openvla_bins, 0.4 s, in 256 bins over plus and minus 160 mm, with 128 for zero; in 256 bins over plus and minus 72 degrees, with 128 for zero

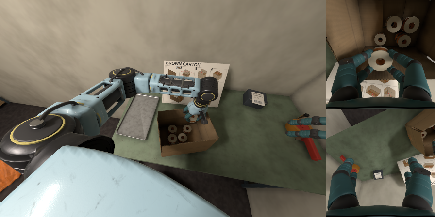R 437 85 308, 8 34 94, -88 -42 23, 112, tips 18 -66 131, 19 67 131, -19 66 131, -19 -66 131. L 153 41 582, -2 49 87, -99 10 -8, 27, tips 19 21 129, 19 -22 131, -19 -20 130, -19 19 130. Base. Head 29 54. Camera 678, 0 -58 -81

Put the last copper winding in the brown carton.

127 128 128 128 128 128 255 128 128 128 128 128 128 128 128 128 128 128 128 127 171 188 128 128 128 28 128 128 128 128 128 128 128 128 128 128 128 128 128 128 128 128 128
